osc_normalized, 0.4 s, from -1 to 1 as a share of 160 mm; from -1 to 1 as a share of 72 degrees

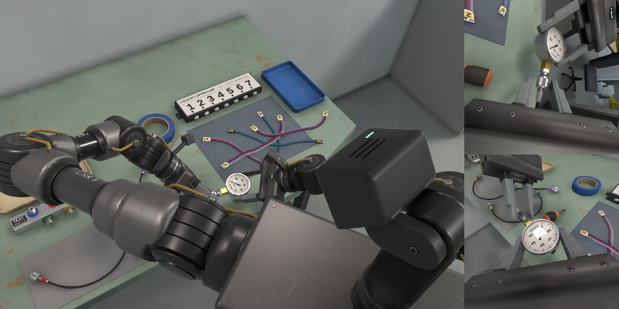R 437 318 99, -17 82 -55, 94 29 15, 62. L 384 375 92, 20 -73 -66, -58 -63 52, 31. Camera -242 99 1124, 58 21 -78, 41 -91 6

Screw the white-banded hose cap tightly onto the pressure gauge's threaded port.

[0.001, 0.000, 0.000, 0.000, 0.000, 0.000, 0.05, 0.007, -0.001, -0.002, -0.266, 0.246, -0.006, 0.44]
